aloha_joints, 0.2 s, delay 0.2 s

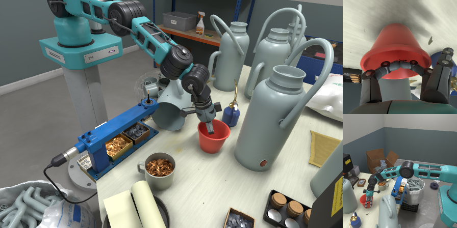R joints 1 85 38 -18 38 -112, 746 64 77, 29 24 -93, -57 82 3, 0, tips 0 -7 108, 19 80 114, 0 6 109, -19 80 114. Camera 955 -477 565, -48 64 -60, 78 62 4
[0.020, 1.485, 0.668, -0.313, 0.661, -1.961, 0.00, 0.000, -0.007, 0.108, 0.019, 0.080, 0.114, 0.000, 0.006, 0.109, -0.019, 0.080, 0.114]

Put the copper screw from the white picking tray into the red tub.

[0.020, 1.485, 0.668, -0.313, 0.661, -1.960, 0.03, 0.000, -0.011, 0.108, 0.019, 0.085, 0.110, 0.000, 0.010, 0.109, -0.019, 0.085, 0.110]
